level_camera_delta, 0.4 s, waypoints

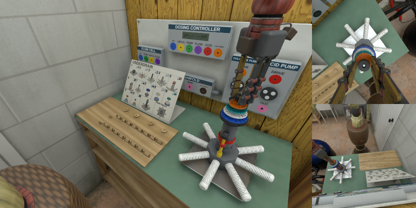R 253 235 392, -1 100 0, 25 0 -97, 38. Base. Camera 571, -2 56 83, 100 3 0

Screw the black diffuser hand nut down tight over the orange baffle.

R500500500500500500482 B500500500
